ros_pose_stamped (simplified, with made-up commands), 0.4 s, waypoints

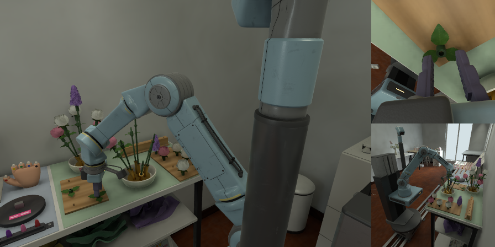R 525 257 41, 3 6 -100, 87 -50 0, 28. Base. Camera -179 392 534, 76 -55 -35, -59 -81 0
pose: {position: {x: 0.5250, y: 0.2568, z: 0.0413}, orientation: {x: -0.866, y: -0.499, z: -0.028, w: 0.017}}
gripper: {position: 0.0285}
base: {forward: 0.0000, left: 0.0000, turn_left: 0.000}

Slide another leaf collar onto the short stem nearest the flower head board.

pose: {position: {x: 0.5303, y: 0.2568, z: 0.0299}, orientation: {x: -0.866, y: -0.498, z: -0.029, w: 0.017}}
base: {forward: 0.0000, left: -0.0001, turn_left: 0.000}
